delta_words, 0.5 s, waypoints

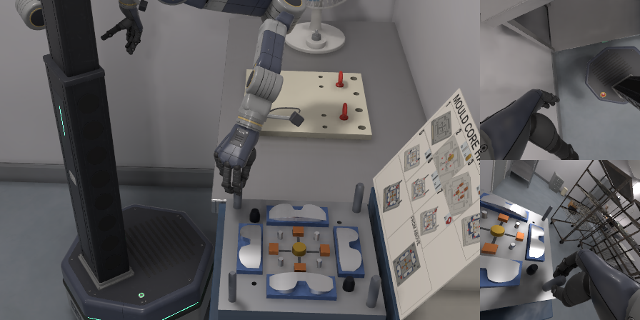R 8 975 1147, -4 100 -3, -53 -5 -85, 12, tips 16 33 124, 24 59 125, 7 60 125, -10 43 56, -22 42 51. L -379 1023 1901, -63 73 -25, -58 -66 -48, 96, tips 15 12 123, 21 -106 124, 4 -106 125, -13 -107 122, -28 -104 102. Base. Camera 1087, 1 62 79, 100 -1 0

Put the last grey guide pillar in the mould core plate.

R right 1 up 4 away 1 open 7t500496500i500504500m500504500r500499500l500500500 L away 1 tipaway 0 B500500500
